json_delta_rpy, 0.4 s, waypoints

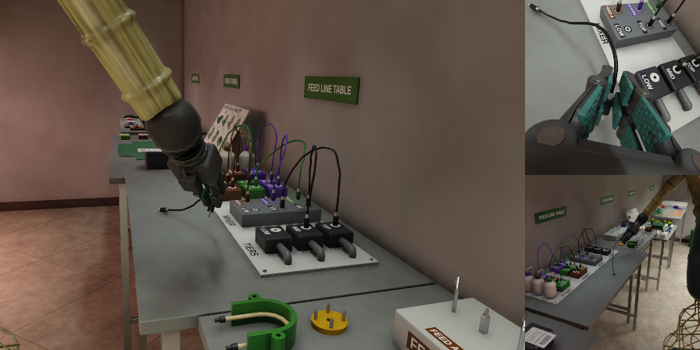R 599 -515 146, 56 49 -67, 65 -76 -1, 12. Camera 214 -1279 378, 54 82 -22, 84 -54 4

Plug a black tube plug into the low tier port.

{"arm": {"position": {"x": 122.0, "y": -6.9, "z": -7.3}, "rotation": {"roll": 7.4, "pitch": -8.7, "yaw": -8.6}, "grip": 0.09}}
